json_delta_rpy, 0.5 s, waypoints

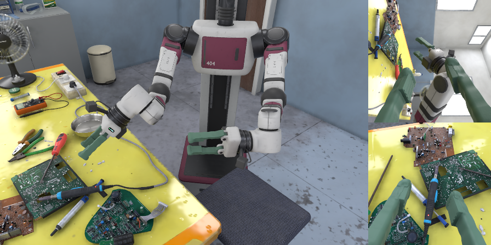R 646 -380 204, 41 -67 -61, -91 -37 -21, 52. L 637 -69 246, 21 -98 1, 26 7 96, 44. Camera 1185 -17 703, -81 -11 -57, -13 99 -1

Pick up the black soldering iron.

{"right": {"position": {"x": 0.4, "y": 0.2, "z": -90.3}}, "left": {"position": {"x": -0.3, "y": -0.6, "z": -89.7}, "rotation": {"roll": 0.1, "pitch": 0.0, "yaw": 0.0}}}
